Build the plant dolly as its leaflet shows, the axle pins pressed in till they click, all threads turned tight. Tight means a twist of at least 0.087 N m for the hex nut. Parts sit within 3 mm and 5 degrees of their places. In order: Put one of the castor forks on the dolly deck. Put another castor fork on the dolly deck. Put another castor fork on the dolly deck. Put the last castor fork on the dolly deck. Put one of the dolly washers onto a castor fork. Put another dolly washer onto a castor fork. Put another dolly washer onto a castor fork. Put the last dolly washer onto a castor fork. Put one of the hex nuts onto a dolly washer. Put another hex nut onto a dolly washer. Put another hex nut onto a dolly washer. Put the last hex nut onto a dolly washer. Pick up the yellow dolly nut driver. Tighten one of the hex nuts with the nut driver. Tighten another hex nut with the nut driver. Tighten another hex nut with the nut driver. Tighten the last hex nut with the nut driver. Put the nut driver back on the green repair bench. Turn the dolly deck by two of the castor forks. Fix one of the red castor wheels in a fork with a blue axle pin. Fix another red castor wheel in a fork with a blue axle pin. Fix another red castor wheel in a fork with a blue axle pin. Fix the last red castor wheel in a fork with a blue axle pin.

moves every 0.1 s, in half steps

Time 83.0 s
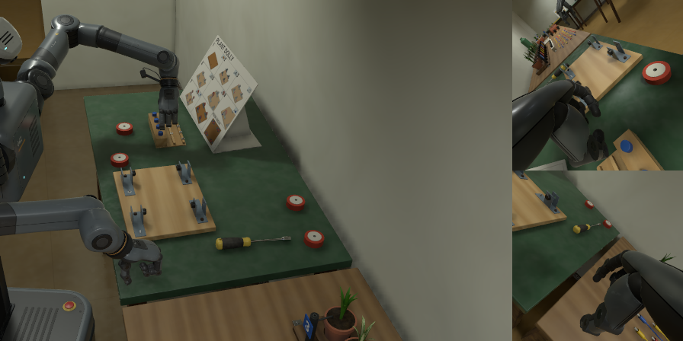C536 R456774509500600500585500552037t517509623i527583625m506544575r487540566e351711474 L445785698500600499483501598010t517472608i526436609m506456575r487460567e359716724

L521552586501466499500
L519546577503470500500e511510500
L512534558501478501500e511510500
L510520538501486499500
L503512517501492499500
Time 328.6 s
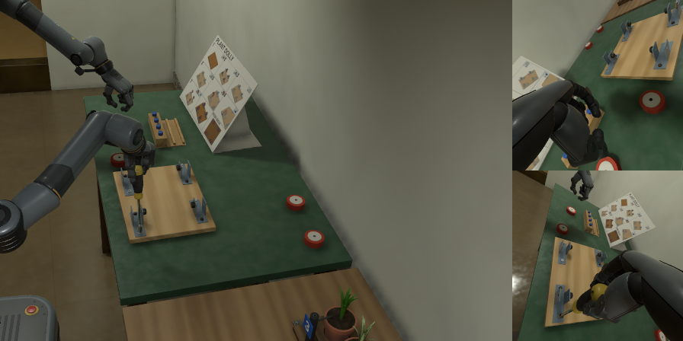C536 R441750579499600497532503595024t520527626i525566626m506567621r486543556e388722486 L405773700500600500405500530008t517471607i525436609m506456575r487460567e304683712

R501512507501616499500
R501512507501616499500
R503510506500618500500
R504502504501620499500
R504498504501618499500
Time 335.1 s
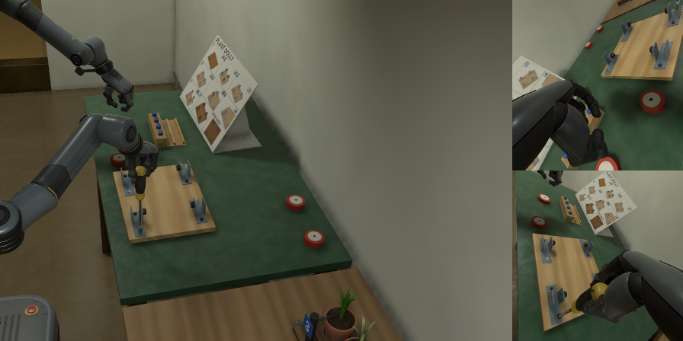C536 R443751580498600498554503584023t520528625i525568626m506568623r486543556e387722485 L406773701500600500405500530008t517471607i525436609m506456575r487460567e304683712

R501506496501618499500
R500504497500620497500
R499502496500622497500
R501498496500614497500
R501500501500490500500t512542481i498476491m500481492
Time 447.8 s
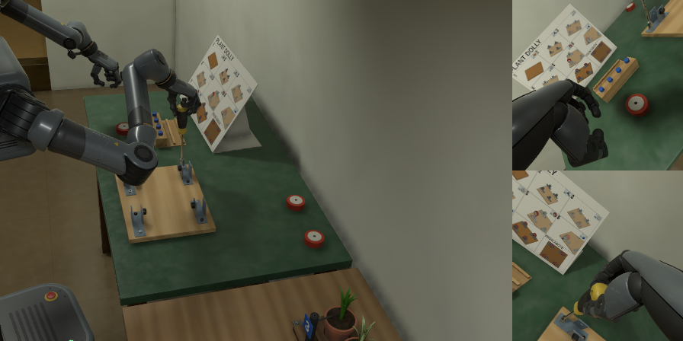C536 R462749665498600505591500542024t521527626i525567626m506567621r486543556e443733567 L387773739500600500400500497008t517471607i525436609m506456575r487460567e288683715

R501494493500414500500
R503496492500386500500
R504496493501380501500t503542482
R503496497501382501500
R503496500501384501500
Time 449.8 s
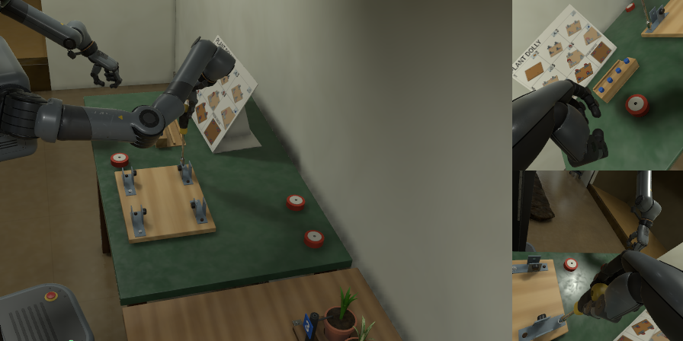C536 R464749664497600496411499546024t520527626i525566626m506568621r486543556e446714583 L387773738500600500400500497008t517471607i525436609m506456575r487460567e288683715

hold
R499500501
R500502503
R500508503
R499514501500508500500
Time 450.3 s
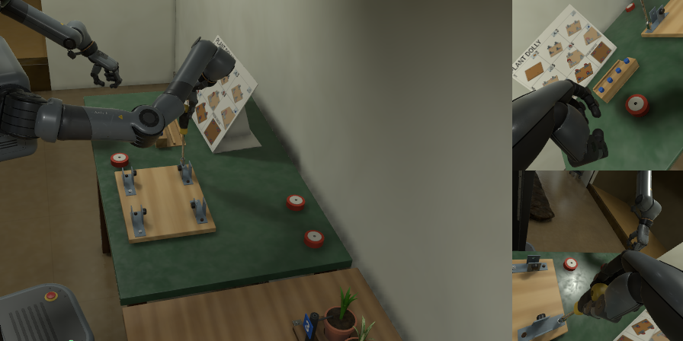C536 R464750664497600496411499546024t520527626i525566626m506568621r486543556e446715584 L387773738500600500400500497008t517471607i525436609m506456575r487460567e288683715

R497512500500550500500
R496512496500596500500
R499512493500618500500
R497512494501620501500
R494512500501618501500
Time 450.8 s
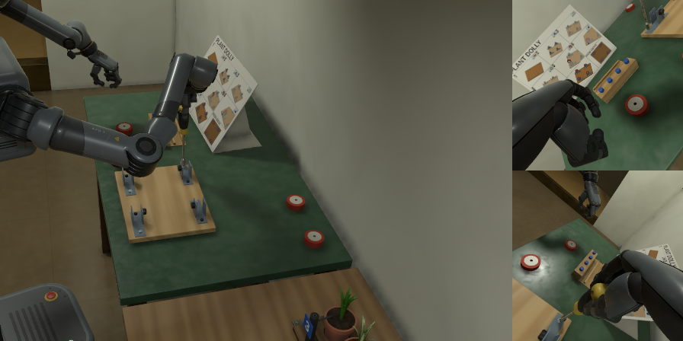C536 R463750664496600499472500596024t519527626i525566626m506568621r486543556e447724562 L387773738500600500400500497008t517471607i525436609m506456575r487460567e288683715

R493512504499616501500
R494512506499616501500
R496512504501620501500e484536515
R497510506501622501500t506542482
R497506506500616500500
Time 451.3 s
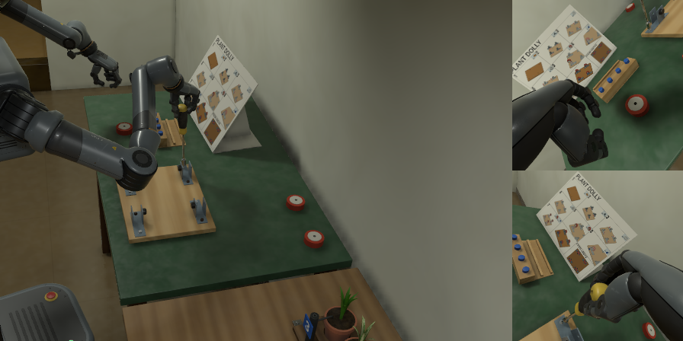C536 R462750666496600504564499577024t519527626i525566626m506568621r486543556e444732560 L387773738500600500400500497008t517471607i525436609m506456575r487460567e288683715

R499498504500576500500
R500492503500526500500
R501490496497462500500
R500494492497410500500
R503498489500386500500
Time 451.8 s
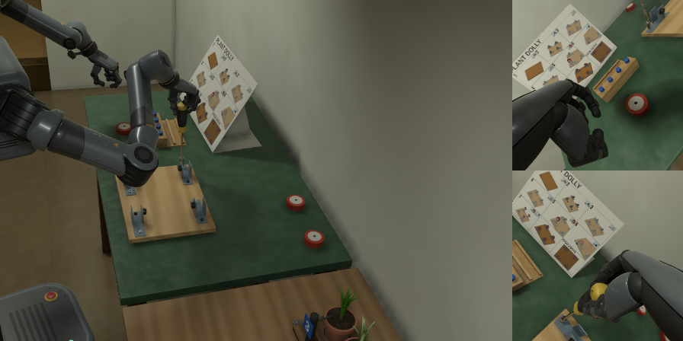C536 R462749667497600503579500561024t521527626i525567626m506568621r486543556e444731562 L387773739500600500400500497008t517471607i525436609m506456575r487460567e288683715

R503498492501380501500
R504498496501382501500
R504496499501384501500
R504496499501382501500
R504496499501380501500
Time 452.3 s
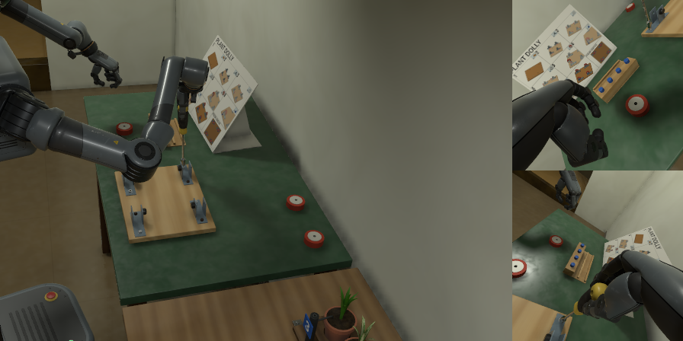C536 R463749664495600498484501599024t521527626i525567626m506568621r486543556e448724561 L387773738500600500400500497008t517471607i525436609m506456575r487460567e288683715

R504496501501378501500
R503500503501382501500
R500506503501418501500
R499512501
R497512497500534500500
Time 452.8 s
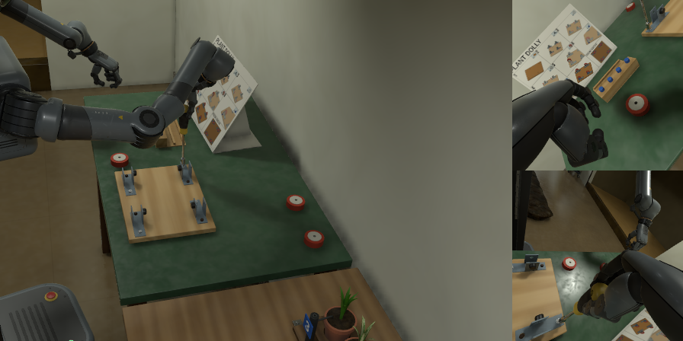C536 R464750665497600496412499547024t521527626i525567626m506567621r486543556e446715583 L387773739500600500400500497008t517471607i525436609m506456575r487460567e288683715

R497512494497588500500
R499512493499614501500t503542482
R497512497501622501500
R494512500500620500500
R491512503499616501500
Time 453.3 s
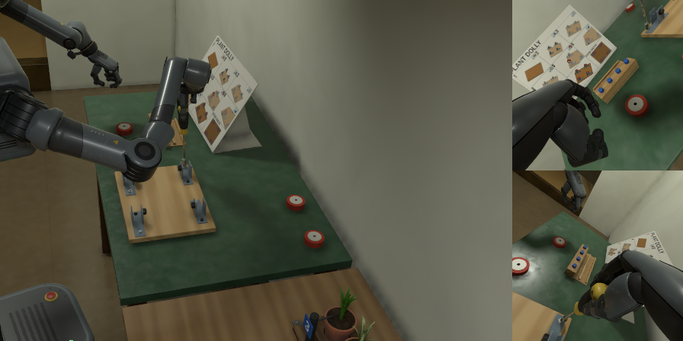C536 R463750664496600500488500599024t520527626i525566626m506568621r486543556e447725559 L387773738500600500400500497008t517471607i525436609m506456575r487460567e288683715

R493512504501616501500
R496512504501616501500
R497510506500616503500
R499506507499620501500
R499500507500590500500
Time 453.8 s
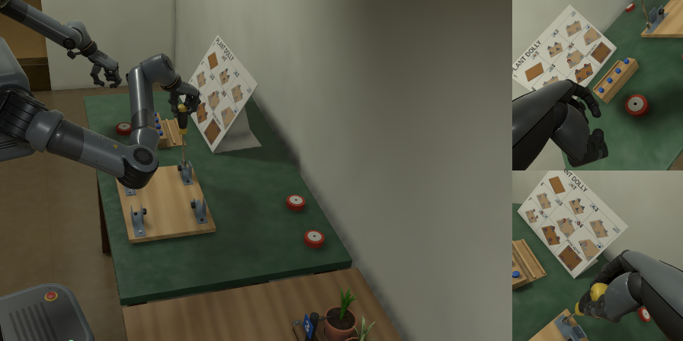C536 R462750666497600505582500558024t519527626i525566626m506568621r486543556e444731563 L387773738500600500400500497008t517471607i525436609m506456575r487460567e288683715

R499494504500542500500
R500490497500480500500
R499492493500422500500
R501496490500390500500
R503498492500382500500
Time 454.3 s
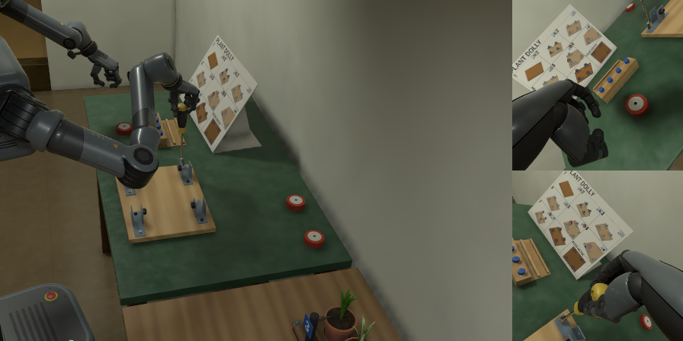C536 R462749666496600503569500572024t519527626i525567626m506568621r486543556e445730559 L387773738500600500400500497008t517471607i525436609m506456575r487460567e288683715

R504496496501380501500
R504496499501382501500
R504496499503384500500t506542482i498476491
R504496499503382500500
R506496500501380501500
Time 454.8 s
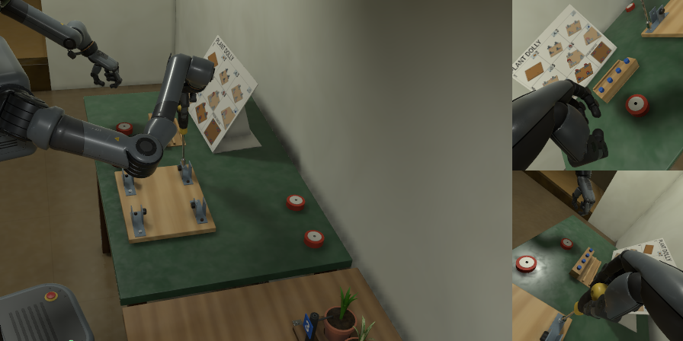C536 R463749664496600498458501591024t520527626i525567626m506568621r486543556e448722564 L387773738500600500400500497008t517471607i525436609m506456575r487460567e288683715

R504498501500380503500
R500498503500406503500
R497498503501452501500
hold
hold
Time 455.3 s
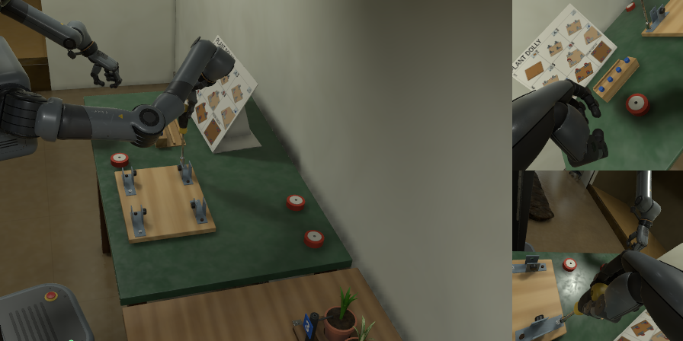C536 R464749665496600496411499546024t520527626i525567626m506568621r486543556e446714583 L387773739500600500400500497008t517471607i525436609m506456575r487460567e288683715

hold
hold
R501500499
R501502493
R500508492
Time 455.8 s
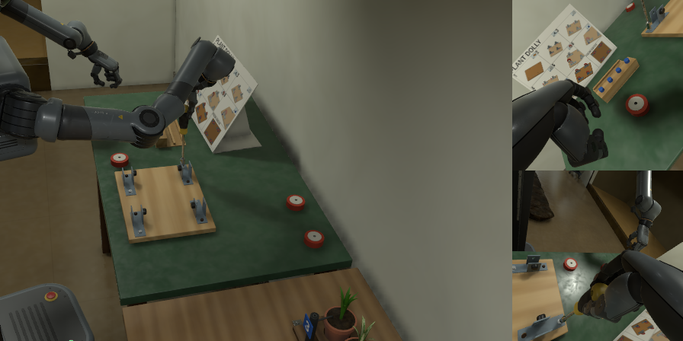C536 R464749664497600496411499546024t520527626i525567626m506568621r486543556e447715582 L387773738500600500400500497008t517471607i525436609m506456575r487460567e288683715

R500514494500508500500
R499512499499550499500
R497512500497596500500
R497512497499616501500
R497512497501620501500
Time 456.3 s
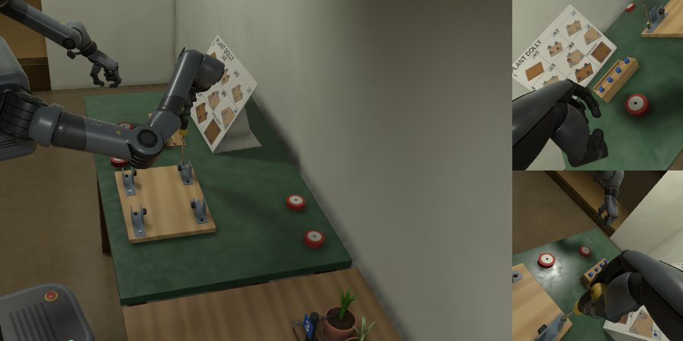C536 R463750664496600497451500587024t520527626i525566626m506568621r486543556e448722566 L387773738500600500400500497008t517471607i525436609m506456575r487460567e288683715

R496512501500618500500
R494512506500616500500
R494512508500616500500
R496512507501614501500
R500510506500616500500
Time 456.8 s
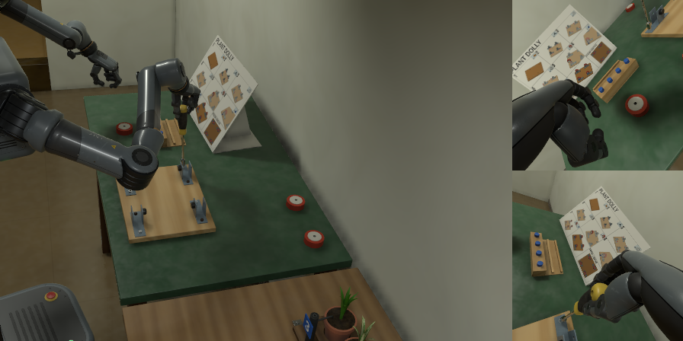C536 R462750665496600503544499590024t520527626i525566626m506568621r486543556e446728556 L387773738500600500400500497008t517471607i525436609m506456575r487460567e288683715

R501506507500616500500
R500500506500582500500
R499494504
R500492497499468499500
R499494493500412500500
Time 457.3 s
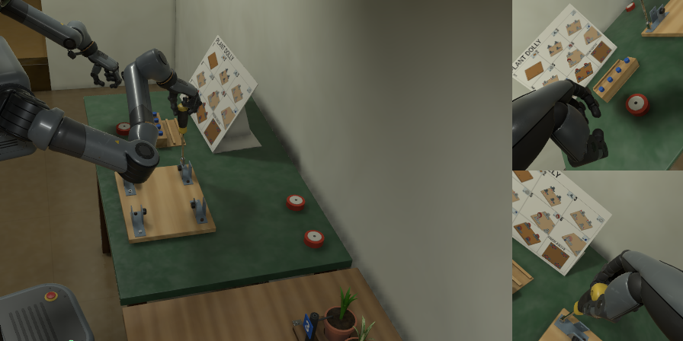C536 R462749666498600504586500552024t520527626i525566626m506568621r486543556e445730564 L387773739500600500400500497008t517471607i525436609m506456575r487460567e288683715

R500496489500386500500
R501496490500380500500
R504496496501382501500
R504496499501384501500
R504496499501382501500
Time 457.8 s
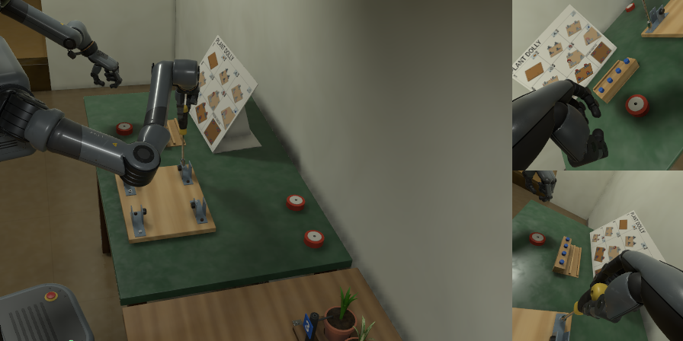C536 R463749664495600499497501600024t520527626i525566626m506568621r486543556e448724556 L387773738500600500400500497008t517471607i525436609m506456575r487460567e288683715

R504496499501380501500
R504498499501380501500
R503500500501380501500
R500506503501414501500
R497512503
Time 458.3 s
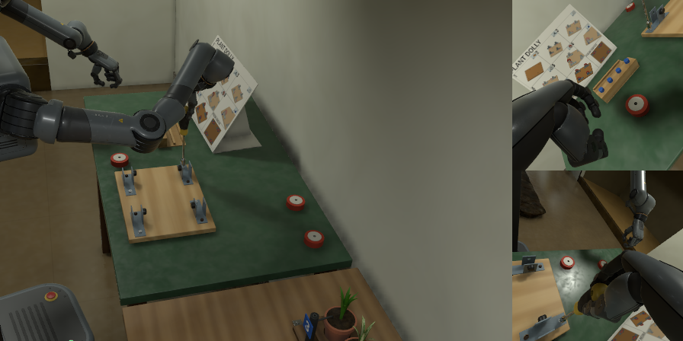C536 R464750664497600496413499550024t520527626i525566626m506568621r486543556e447715580 L387773738500600500400500497008t517471607i525436609m506456575r487460567e288683715

R499512499500528500500
R499512496499582501500
R500512494499612501500
R497512497500620500500
R494512503500618500500
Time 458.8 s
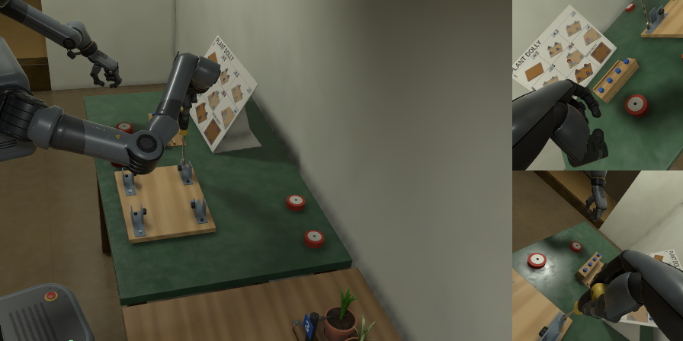C536 R464750663496600498455500589024t520527626i525566626m506568621r486543556e448722562 L387773738500600500400500497008t517471607i525436609m506456575r487460567e288683715

R493514504501614501500
R494514506501612501500
R497512506500614503500
R499512507499616501500
R500508508500620500500
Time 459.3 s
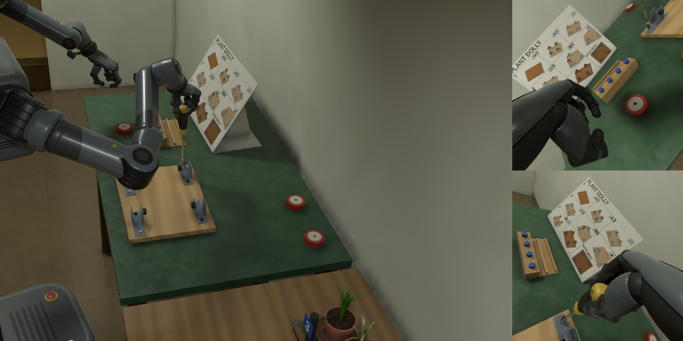C536 R463750665496600503564500577024t520527626i525566626m506568621r486543556e446728557 L387773738500600500400500497008t517471607i525436609m506456575r487460567e288683715

R499504507501598499500
R499496504501552499500
R500492500500494500500
R500492494500434500500e510484451
R499496490500396500500e512478432
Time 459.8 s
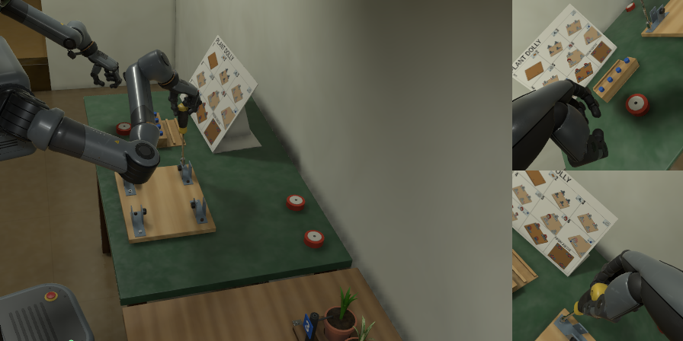C536 R462749666497600504579500561024t520527626i525566626m506568621r486543556e446729562 L387773739500600500400500497008t517471607i525436609m506456575r487460567e288683715

R500496492500384500500
R501498493501386501500
R503496497501386501500
R504496499501384501500
R504496499501382501500
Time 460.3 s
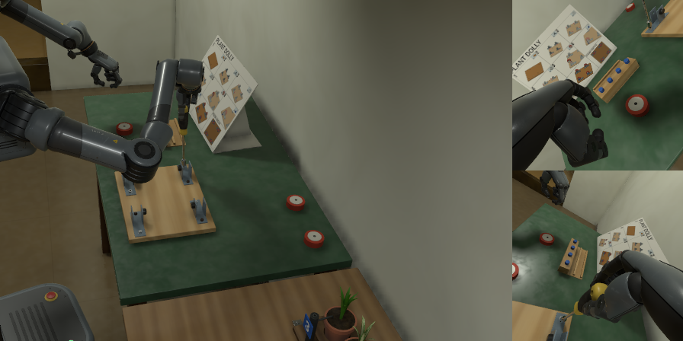C536 R463749664495600499496501600024t520527626i525566626m506568621r486543556e448722558 L387773738500600500400500497008t517471607i525436609m506456575r487460567e288683715

R504496499501380501500
R503498500501380501500
R501498501501394501500
R499498501500438503500
R497498500499480501500
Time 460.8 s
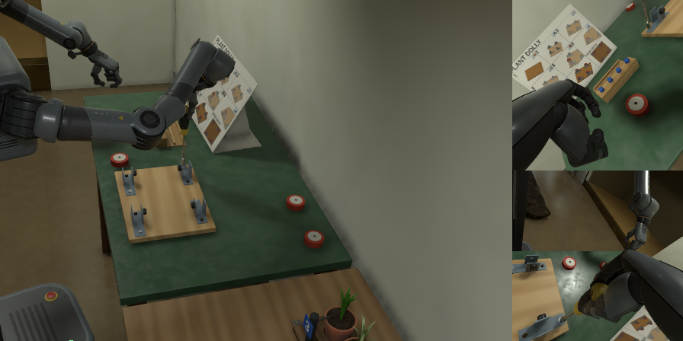C536 R464749664496600496412499547024t520527626i525566626m506568621r486543556e447714581 L387773739500600500400500497008t517471607i525436609m506456575r487460567e288683715

hold
hold
hold
R500508503
R500516503500508500500
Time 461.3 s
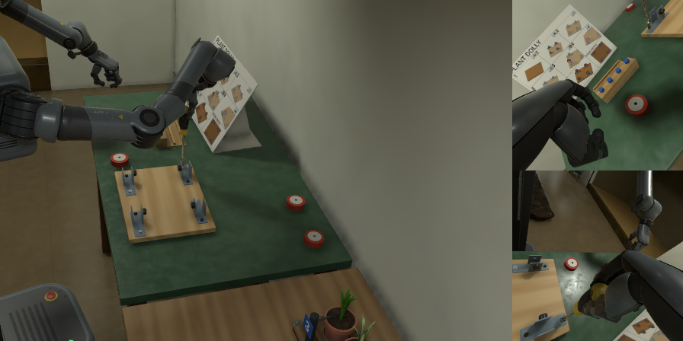C536 R464750663497600496411499547024t520527626i525566626m506568621r486543556e447714582 L387773738500600500400500497008t517471607i525436609m506456575r487460567e288683715

R500514500500550500500
R499512496500594500500
R497512494500614500500
R496514496501616501500
R493514501501614501500e489538421
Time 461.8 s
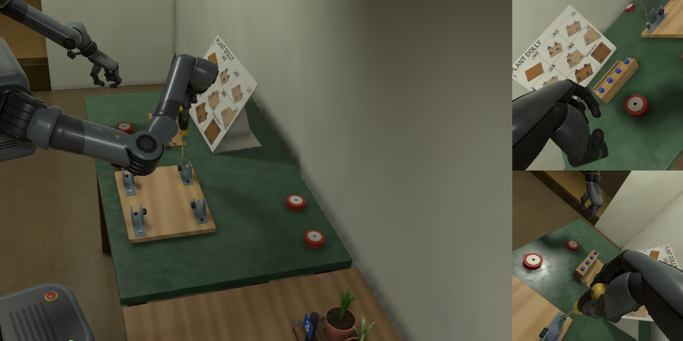C536 R464750663496600499470500595024t520527626i525566626m506568621r486543556e448722560 L387773738500600500400500497008t517471607i525436609m506456575r487460567e288683715

R491514506499616501500e482546453
R493514507499616501500t503542482i498477492e482544484
R496514504500616500500
R499512504500618500500
R499508507500618500500
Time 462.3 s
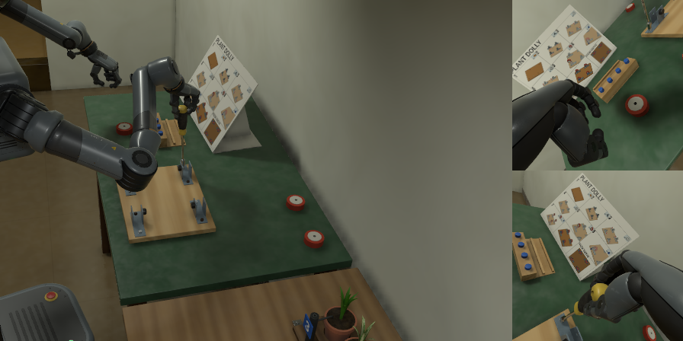C536 R462750665497600503561499579024t519527626i525566626m506568621r486543556e445731559 L387773738500600500400500497008t517471607i525436609m506456575r487460567e288683715

R499502507500586500500
R499494504
R501492499500474500500
R503494492500418500500t506542482
R502498487500388500500
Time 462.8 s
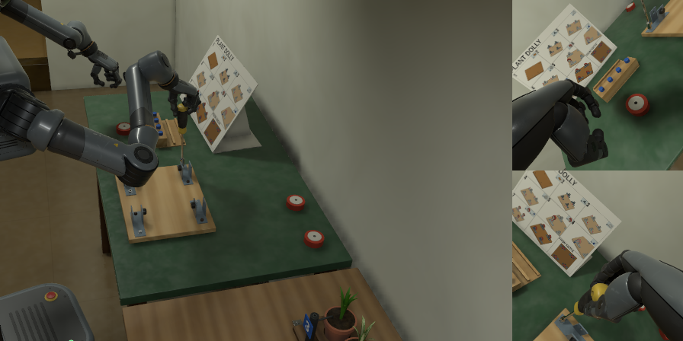C536 R462750666497600503576500565024t519527626i525566626m506568621r486543556e444731561 L387773739500600500400500497008t517471607i525436609m506456575r487460567e288683715

R503496489500380500500
R506496494501380501500
R506496500501384501500
R506496500501384501500
R506494500501382501500
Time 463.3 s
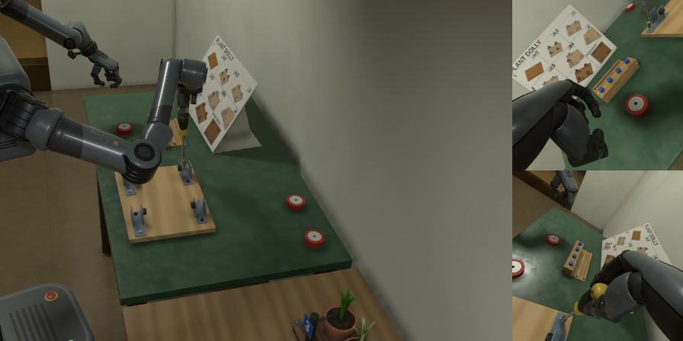C536 R463750664495600498477501597024t519527626i525566626m506568621r486543556e448724560 L387773738500600500400500497008t517471607i525436609m506456575r487460567e288683715

R506496500501378501500
R504498501501380501500e495446615
R500504503501410501500
R499512501500458500500
R500514497500520500500
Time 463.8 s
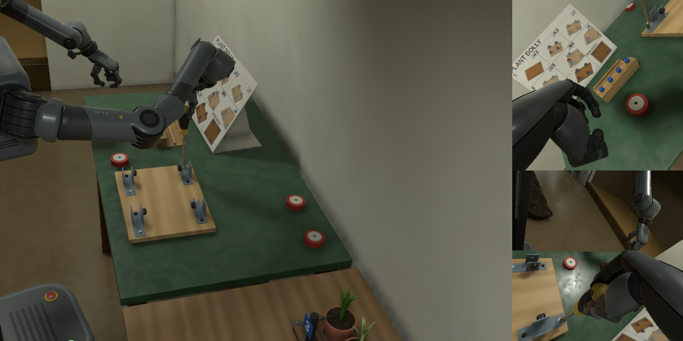C536 R464750664497600496411499547024t520527626i525566626m506568621r486543556e447714582 L387773739500600500400500497008t517471607i525436609m506456575r487460567e288683715

R499514493499578501500
R499514493499612501500
R497514497499622501500e498550390
R493514501500622500500
R493514504500618500500
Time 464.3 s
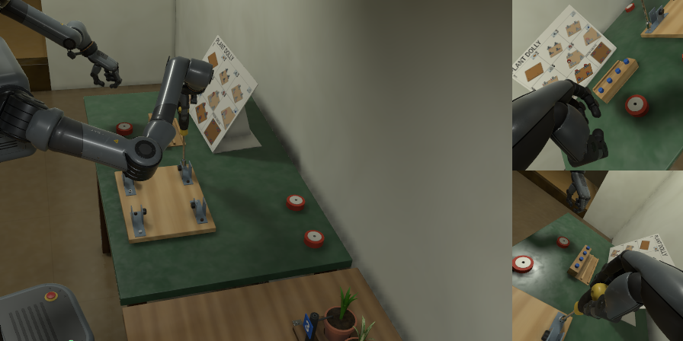C536 R464750663495600499474500596024t519527626i525566626m506568621r486543556e448724558 L387773738500600500400500497008t517471607i525436609m506456575r487460567e288683715

R491514506501616501500
R494514506501616501500
R497514506501616501500
R500510508501618501500
R500504508500600500500
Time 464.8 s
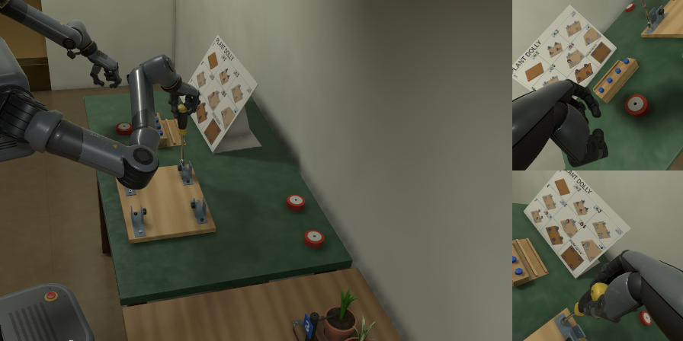C536 R462750665497600505579500562024t519527626i525566626m506568621r486543556e445730561 L387773738500600500400500497008t517471607i525436609m506456575r487460567e288683715

R500498506499554499500
R500494500500494500500
R500494494500434500500
R500496489500396500500
R501496490503382500500
